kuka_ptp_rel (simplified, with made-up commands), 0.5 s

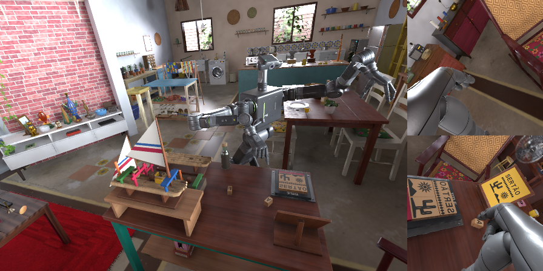R joints 91 104 -83 140 69 -69 49, 312 -381 1104, 1 0 -100, 99 -14 1, 72, tips 15 -12 123, 15 106 124, 6 44 74, -10 41 66, -21 38 59. L joints 97 27 -46 74 55 -108 31, 567 206 1343, 0 0 -100, -100 0 0, 96, tips 15 12 123, 21 -106 124, 4 -106 125, -13 -107 122, -28 -104 102. Torso joints 386. Base. Camera 891 -1081 1710, -76 47 -45, 56 82 -10

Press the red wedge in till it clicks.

END
